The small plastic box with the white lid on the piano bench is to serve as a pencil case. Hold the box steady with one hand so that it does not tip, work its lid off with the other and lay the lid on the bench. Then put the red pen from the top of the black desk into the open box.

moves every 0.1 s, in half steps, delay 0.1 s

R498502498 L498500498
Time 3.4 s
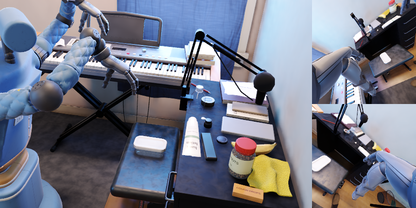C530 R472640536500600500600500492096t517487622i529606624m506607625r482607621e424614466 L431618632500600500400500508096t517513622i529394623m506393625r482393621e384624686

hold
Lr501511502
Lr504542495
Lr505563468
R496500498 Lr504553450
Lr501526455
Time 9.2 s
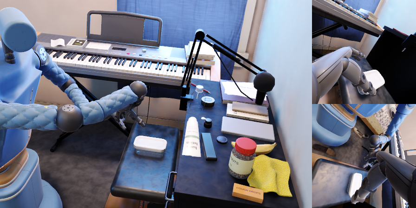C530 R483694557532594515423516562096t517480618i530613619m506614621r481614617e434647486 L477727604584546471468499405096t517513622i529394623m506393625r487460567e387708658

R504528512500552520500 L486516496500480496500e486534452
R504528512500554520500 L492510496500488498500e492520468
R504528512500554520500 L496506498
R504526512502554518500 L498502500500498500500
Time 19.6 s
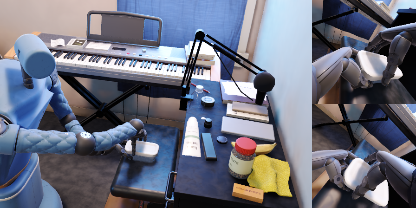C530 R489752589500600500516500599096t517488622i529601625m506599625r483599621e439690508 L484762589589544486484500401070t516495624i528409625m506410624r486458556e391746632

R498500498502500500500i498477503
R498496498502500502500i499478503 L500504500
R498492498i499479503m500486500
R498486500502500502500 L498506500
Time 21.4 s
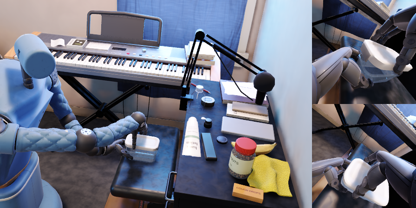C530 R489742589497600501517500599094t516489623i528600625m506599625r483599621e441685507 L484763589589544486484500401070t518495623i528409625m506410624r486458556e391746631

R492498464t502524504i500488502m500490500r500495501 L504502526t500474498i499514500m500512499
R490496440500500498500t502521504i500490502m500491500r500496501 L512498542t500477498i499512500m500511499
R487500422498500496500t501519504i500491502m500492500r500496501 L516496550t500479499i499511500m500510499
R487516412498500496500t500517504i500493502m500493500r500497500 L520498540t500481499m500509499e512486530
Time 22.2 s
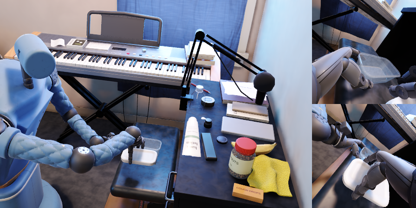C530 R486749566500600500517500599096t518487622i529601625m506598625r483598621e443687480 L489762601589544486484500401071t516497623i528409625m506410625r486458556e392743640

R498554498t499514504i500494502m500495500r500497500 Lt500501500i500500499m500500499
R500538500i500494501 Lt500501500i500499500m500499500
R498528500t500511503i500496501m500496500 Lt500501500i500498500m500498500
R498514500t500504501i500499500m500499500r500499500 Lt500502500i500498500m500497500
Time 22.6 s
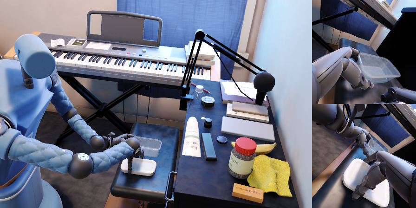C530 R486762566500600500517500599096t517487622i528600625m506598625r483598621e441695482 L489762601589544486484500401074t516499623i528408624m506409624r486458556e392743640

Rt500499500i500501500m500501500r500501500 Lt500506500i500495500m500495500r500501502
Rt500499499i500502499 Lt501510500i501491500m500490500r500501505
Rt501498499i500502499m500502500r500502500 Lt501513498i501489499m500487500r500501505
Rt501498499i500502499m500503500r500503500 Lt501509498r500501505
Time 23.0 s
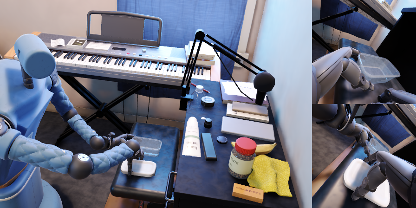C530 R486764566500600500517500599096t517485621i529603625m506600625r483599621e440696482 L489762601589544486484500401086t516505623i528401625m506403625r487458558e392743640

Rt501496498i501507497m500508500r499507500 Lt500504499r500501505
Rt500495497i502515493m500511497r499512497 Lt500501500r500501505
Rt499496498i501513494
Rt499500500i501507496
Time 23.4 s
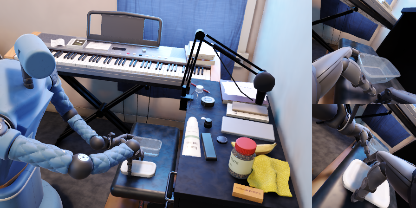C530 R486764566500600500517500599096t518481619i529604624m506607624r482606620e440696482 L489762601589544486484500401096t517513622i529394624m506393625r487460565e392743640

Rt499502501i500502498
Rt500503501
L496502500
L486500502
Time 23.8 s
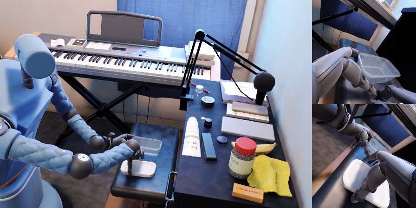C530 R486764566500600500517500599096t517481619i529608623m506612622r481612618e440696482 L489762601589544486484500401096t517513622i529394624m506393624r487460566e392743640

L472496504
L456488506
L442482508
L442470510e472492526
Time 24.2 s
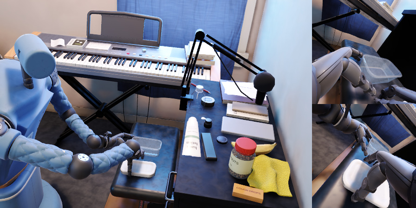C530 R486764566500600500517500599096t517482619i529607623m506612622r481612618e440696482 L483761602589544486484500401096t517513622i529394624m506393624r487460566e387743642

L450464508e480492526
L464470504e482496512
L476480504e482502502
L488488502
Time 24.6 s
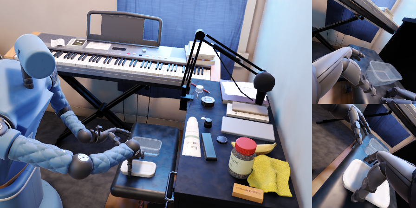C530 R486764566500600500517500599096t517482619i529607623m506612622r481612618e440696482 L472755603589544486484500401096t517513622i529394623m506393624r487460566e381742647

hold
R498500498
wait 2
Lm500507500
Lm500533495
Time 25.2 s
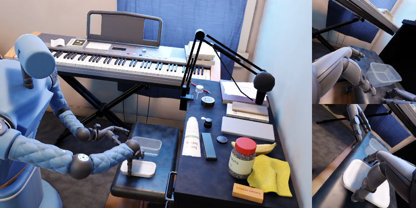C530 R486764566500600500517500599096t517482619i529607623m506612622r481612618e441696482 L471753604589544486484500401096t517513622i529394623m506393624r487460566e380742647

Lm500556474
Lm500553458
Lm500530460
Lm500510477
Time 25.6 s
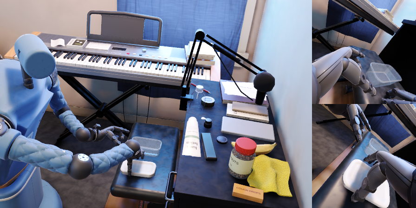C530 R486764566500600500517500599096t517482619i529607623m506612622r481612618e441696482 L471753604589544486484500401076t517513622i529394623m506447602r487460566e380742647

Lm500503491
Lm500501494
R498498500 L500498500t500498501i499507502m500500496
R498486500 L510488506500502502500t500492502i499513502
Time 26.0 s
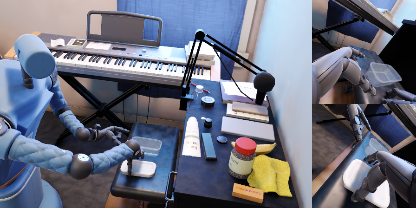C530 R486764566500600500517500599096t517482619i529607623m506612622r481612618e441696482 L471753604589544486484500401071t517513622i529394623m506457578r487460566e380742647

R496468498 L524476516500506504500t500489502i498516500
R490444492 L542458526498512508500t500489501i499511497
R478428484 L556442534498516510500t500490498i499509491e548466544
R460428472 L566432540498518510500t500490493i499511485e558458548
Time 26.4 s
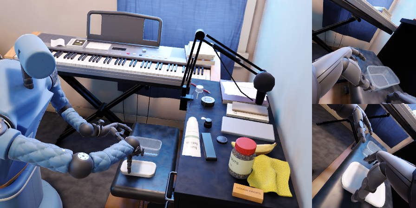C530 R485757565500600500517500599096t517482619i529607623m506612622r481612618e442692479 L476748607586547482480499402052t517502624i527411624m506456575r487460566e383740650

R444436462 L568428540498518512500t500489487i499511487e560452546
R440444458 L568426540500518512500t500488486i499510492e560448542
R444448460 L568426540500518510500t500489490i499509498e556444540
R458464470 L570430542500520510500t500489495i499504500
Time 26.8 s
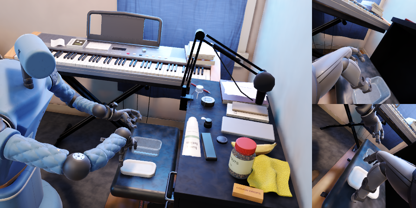C530 R475742558501600500517500599096t517482619i529607623m506612622r481612618e441681465 L491732615579554470467495406032t517488613i527424609m506456575r487460566e395729661

R472478482 L570428542500522510500t500496500i500501500
R486490490 L570430542496524514500t501498499i500504499m500500499r500500499
R494498496 L570428540492526516500t500501500i500502500r500500501
L570428540492528516500t500497499
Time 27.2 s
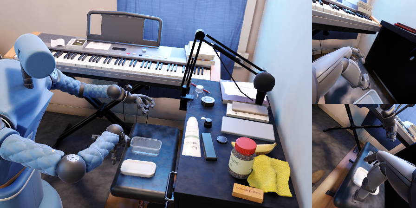C530 R469736553501600500517500599096t517482619i529608623m506612622r481612618e440677458 L507717624568560457453491412021t517480609i526429609m506456575r487460566e405717668

L572428537492526514500t500498499i500502499r500500501
L574426533498522512500t500495498i499505498m500500498r500500497
L574426525504518512500t500501500i500501500m500500501r500500499
L572426517514512512500t500499501i500498501m500500501
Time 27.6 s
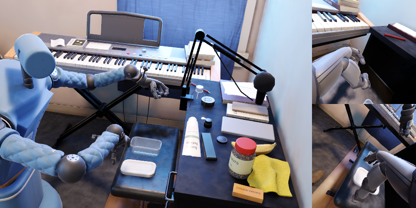C530 R469736553500600500517500599096t517482619i529608623m506612622r481612618e440677458 L522701633552564443439481423016t517477607i526433608m506456574r487460567e418705668

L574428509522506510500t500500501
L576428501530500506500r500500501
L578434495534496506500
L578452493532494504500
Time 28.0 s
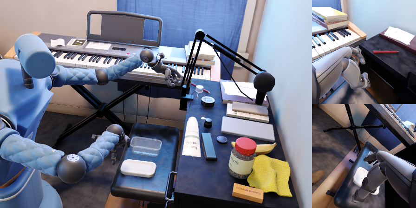C530 R469736553500600500517500599096t517482619i529608623m506612622r481612618e440677458 L539685636543575450435487425016t517476608i526431609m506456575r487460566e437689658

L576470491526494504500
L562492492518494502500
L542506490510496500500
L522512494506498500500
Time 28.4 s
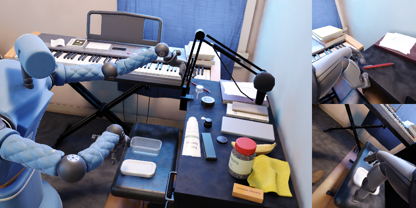C530 R469736553500600500517500599096t517482619i529608623m506612622r481612618e440677458 L555677636541584465438498422016t517476608i526431609m506456575r487460567e448673642

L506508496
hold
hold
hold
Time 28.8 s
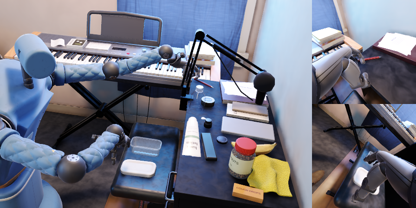C530 R469736553500600500517500599096t517482619i529608623m506612622r481612618e440677458 L558679636541585467438500421016t517476608i526431609m506456575r487460567e450671638

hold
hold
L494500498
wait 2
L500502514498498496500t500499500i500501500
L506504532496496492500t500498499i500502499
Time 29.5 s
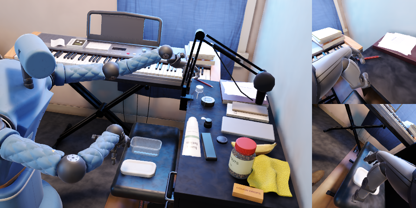C530 R469736553500600500517500599096t517482619i529608623m506612622r481612618e440677458 L558679636542585467438500421016t517476608i526431609m506456575r487460567e450671638

L512506550494494486500t500495499i500504499m500500498r500500498
L516506558492492484500t500499500i500501500m500500499r500499500
L516508558494492484500t500497499i500503499m500500499r500500499
L512510548494494486500t500501501i500499501m500500501r500500501
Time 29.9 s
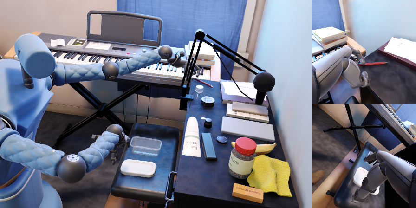C530 R469736553500600500517500599096t517482619i529608623m506612622r481612618e440677458 L562680646550580466442502419012t517473607i526434608m506456574r487460566e449672641

L506516530496496492500
L502520512
L498520500t500501500
L496518498
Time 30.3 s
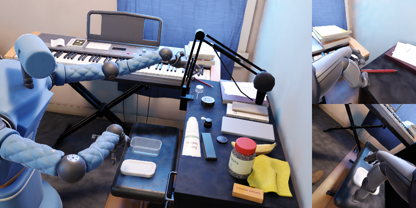C530 R469736553500600500517500599096t517482619i529608623m506612622r481612618e440677458 L565683653556575465444503417013t517474608i526433609m506456574r487460566e448673642

L496512500
hold
hold
L492506494498496502500
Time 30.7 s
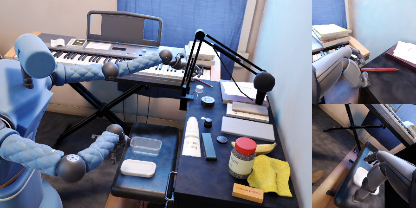C530 R469736553500600500517500599096t517482619i529608623m506612622r481612618e440677458 L565684654556575465444503417013t518474607i526433609m506456575r487460566e448674642

L488504490496492506500t498500501
Ri500503498 L486504486498490508500t498501501
L486504482500488510500t497502501
L486504480502486510500t498503501
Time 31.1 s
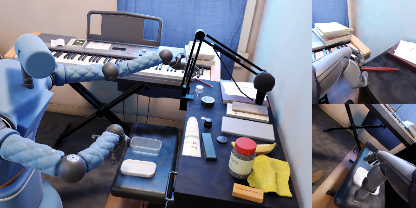C530 R469736553500600500517500599096t517482619i529608623m506612622r481612618e440677458 L564685652555576466448499414012t518473607i526433609m506456575r487460566e449674641

L486504478506486510500t499499501i500503500
L486504480506488510500t500497501i500505500
L488506482504488508500
L490506486502490504500t499498501i499505500
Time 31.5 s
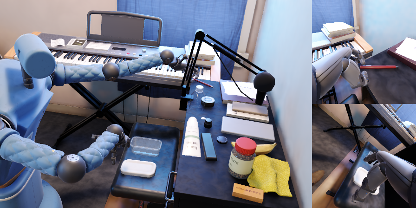C530 R469736553500600500517500599096t517482619i529607623m506612622r481612618e440677458 L562685649553581473457498410008t518471607i526435609m506456575r487460566e450672638

L492506488502494502500t499500501i499505500
Lt499500501i500505500
Lt499500501i500505500
Lt499502501i500501500
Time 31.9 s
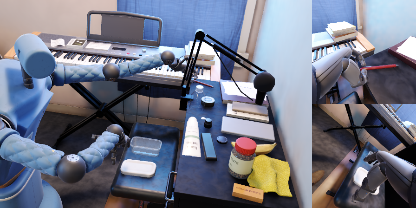C530 R469736553500600500517500599096t517482619i529607623m506612622r481612618e440677458 L561685648552582477462499408001t519466606i525441609m506456575r487460566e450672636

Lt499501500i500502498
Lt500499499i500503497m500500498r500500498
Lm500500497r500500497
Lt499497500i499505498
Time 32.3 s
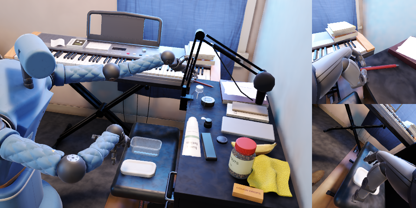C530 R469736553500600500517500599096t517482619i529607623m506612622r481612618e440677458 L561685648552582477462499408001t519466606i525442609m506456574r487460566e451672636

Lm500500497r500500497
L494502498t499496500i499506498m500500497r500500497
L494496498t500495499i500507497m500500497
L496488498502500498500t500494498i499508496m500500497r500500497
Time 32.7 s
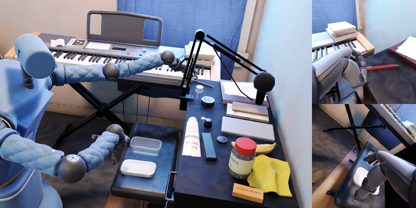C530 R469736553500600500517500599096t517482619i529607623m506612622r481612618e440677458 L561685648552582477462499408000t518466607i525443609m506456570r487460562e450672636

L496476496504500496500t500494498m500500497e502482496
L494468496508500494500t500497499i499505498m500500497r500499497e500482500
L494468500510500494500i499504498
L494474498508500494500r500498499
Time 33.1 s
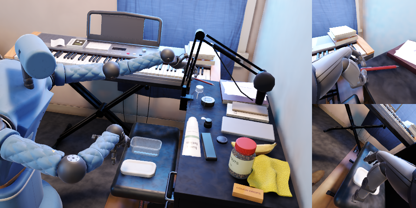C530 R469736553500600500517500599096t517482619i529607623m506612622r481612618e440677458 L561680647555581481462504408000t517467607i525443610m506456566r487459559e450670637

L494486498r500499501
Lm500500501
L496500498502500500500
hold
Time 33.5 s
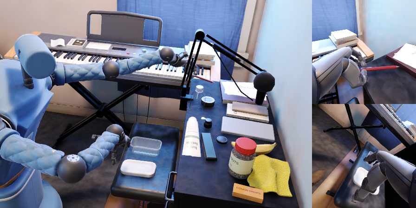C530 R469736553500600500517500599096t517482619i529607623m506612622r481612618e440677458 L561677647556581483462507408000t517467607i525443610m506456566r487458559e450670638

L492500498
L480498500
L464496500
L440492498500498502500
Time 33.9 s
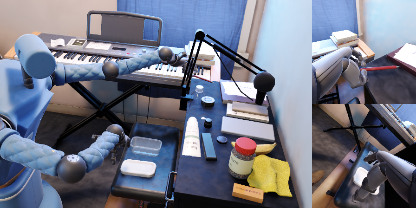C530 R469736553500600500517500599096t517482619i529608623m506612622r481612618e440677458 L559677648556581484462508408000t517467607i525443610m506456567r487458559e449671640

L420488499498496504500t501496498
L402486497498496506500i500505497m500500499
L394488495500498508500t501495498m500499498r500500499
L390498489500496508500t501494497i499506496r500500498e466518550
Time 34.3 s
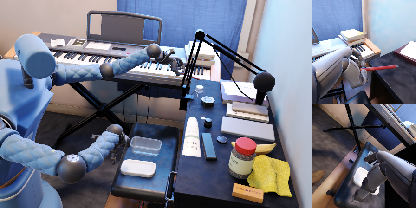C530 R469736553500600500517500599096t517482619i529608623m506612622r481612618e440677458 L541674647555582485464506407000t518467607i525443610m506456566r487458559e443679651

L392510483498494510500i499507496m500499498r500499498
L398526471498494512500t501493497
L408538461500492514500
L426548455500492514500r500500499e488496516
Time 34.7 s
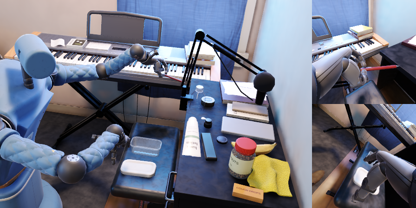C530 R469736553500600500517500599096t517482619i529608623m506612622r481612618e440677458 L518677642550586487468504405001t518466607i525443610m506455564r486457557e435684661

L442554450498492514500e484460528
L448564448498490514500e490444522
L454574442498490516500e502452506
L460582440498490516500e514464490
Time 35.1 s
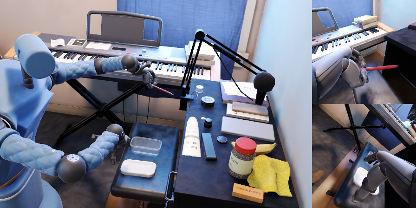C530 R469736553500600500517500599096t517482619i529608623m506612622r481612618e440677458 L506690631542590489475501403001t518466607i525443610m506455564r486457556e432679666

L460582440498490516500e522472478
L460580438498490516500e528482470
L462580436498490516500e532492462
L464582438500490514500e534504456
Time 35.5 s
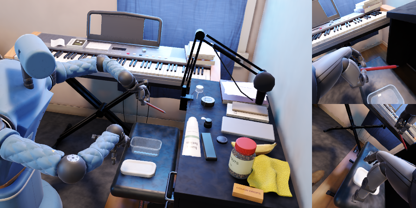C530 R469736553500600500517500599096t517482619i529608623m506612622r481612618e440677458 L497708618533594491483497402001t518466607i525443610m506455564r486457556e435673663

L464582440500490514500e534514452
L470580448498492514500t501494497e530514454
L478576458498492514500t501496498i500505497e524506460
L484570468498492512500i500504498m500500501r500500501e522500462
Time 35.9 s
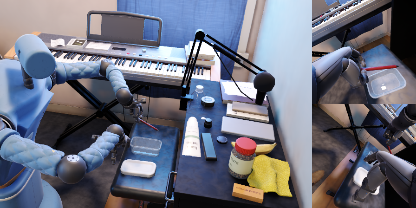C530 R469736553500600500517500599096t517482619i529608623m506612622r481612618e440677458 L490726606523597493490495401001t518466607i525443610m506455564r486457556e442675654

L490566474498494510500i500505497e518510466
L494556482500496508500t501495498e512520472
L496542488500496506500t501497499i500504498e508520480
L496524494m500501501r500501501e506512488
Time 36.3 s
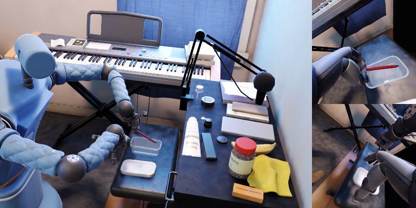C530 R469736553500600500517500599096t517482619i529608623m506612622r481612618e440677458 L488740601516598493495494400001t518466607i525443610m506455565r486457557e445677647

hold
L498500500500500500500m500501501r500501502
hold
hold
